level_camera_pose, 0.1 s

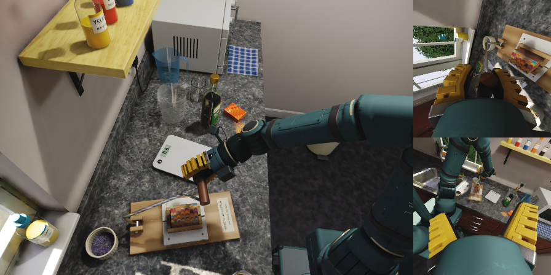R 693 331 358, -94 31 -12, -24 -38 90, 87. L 6 581 293, -78 56 -27, 56 82 8, 32. Camera 1773, 6 81 58, 100 -7 0
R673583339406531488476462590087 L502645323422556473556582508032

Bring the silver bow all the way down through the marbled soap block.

L509652324422556471556582509031
